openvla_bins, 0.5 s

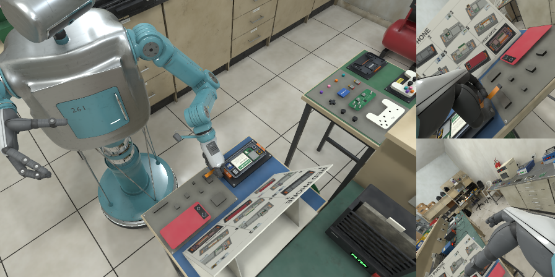R -332 16 618, 98 19 12, -13 90 -41, 96, tips 15 -12 123, 21 106 124, 4 106 125. L 22 119 1024, 5 62 78, -57 -62 53, 0, tips 18 -35 106, 19 -56 108, 7 -44 66. Base. Camera 930, -2 -59 -81

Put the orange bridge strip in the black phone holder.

128 128 128 128 128 128 255 128 128 128 128 128 128 128 128 128 189 95 150 128 128 128 1 128 128 128 128 128 128 128 128 128 128 128 128
